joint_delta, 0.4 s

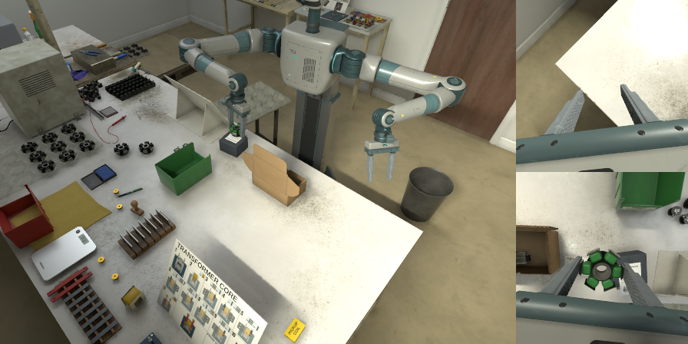R joints 95 35 -98 121 -94 84 -78, 519 -128 994, 8 -2 -100, -25 -97 0, 81. L joints 89 96 -96 131 62 -81 83, 431 571 991, 29 28 -91, 69 -72 0, 75. Torso joints 749. Base. Camera 1532 716 2015, -58 -41 -71, -57 82 -1

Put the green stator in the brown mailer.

R454356487424456483514486 L499500499501499501501500 T501 B500500500
